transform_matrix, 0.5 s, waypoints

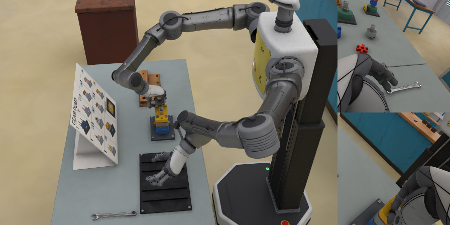R 570 -31 113, 0 -6 -100, -95 -31 1, 0, tips 18 40 122, 19 63 124, 7 48 73, -11 44 65. L 597 383 157, 76 -27 -59, -18 -96 21, 68, tips 12 -9 134, 26 -93 135, 7 -93 135, -11 -44 71. Base. Camera 554 1336 1279, -2 -75 -66, -100 6 -3
right matrix: 0.309 -0.951 0.004 0.570 -0.949 -0.309 -0.057 -0.031 0.055 0.014 -0.998 0.113; gripper: 0.000; thumb: 0.018 0.040 0.122; index: 0.019 0.063 0.124; middle: 0.007 0.048 0.073; ring: -0.011 0.044 0.065
left matrix: 0.620 -0.184 0.763 0.597 0.050 -0.961 -0.272 0.383 0.783 0.207 -0.586 0.157; gripper: 0.068; thumb: 0.012 -0.009 0.134; index: 0.026 -0.093 0.135; middle: 0.007 -0.093 0.135; ring: -0.011 -0.044 0.071
base: 0.000 0.000 0.000

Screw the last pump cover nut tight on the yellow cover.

right matrix: -0.393 -0.919 -0.043 0.570 -0.918 0.394 -0.041 -0.032 0.054 0.023 -0.998 0.116; gripper: 0.001; thumb: 0.018 0.039 0.122; middle: 0.007 0.048 0.072; ring: -0.011 0.044 0.064
left matrix: 0.620 -0.184 0.763 0.596 0.050 -0.961 -0.272 0.382 0.783 0.207 -0.586 0.157; thumb: 0.011 -0.008 0.134; ring: -0.011 -0.043 0.071
base: 0.000 0.000 0.001
